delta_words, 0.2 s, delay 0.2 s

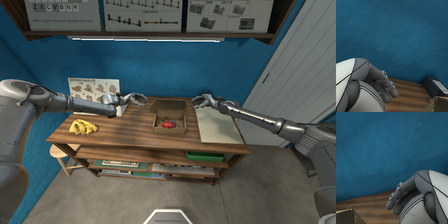R 183 504 612, -88 47 6, 6 -1 100, 37, tips 14 24 134, 25 78 135, 6 78 135, -11 78 131. L -167 502 630, 88 47 -6, -8 2 -100, 38, tips 14 -24 134, 25 -78 136, 7 -78 135, -11 -78 131. Base. Head 1 43. Camera 1505, 0 69 73, 100 0 0

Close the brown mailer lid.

R right 0 open 1t500500500m500500499 L right 13 away 3 tipaway 0 close 1t500500500i500500500m500500500r500500500 B500500500 E500500
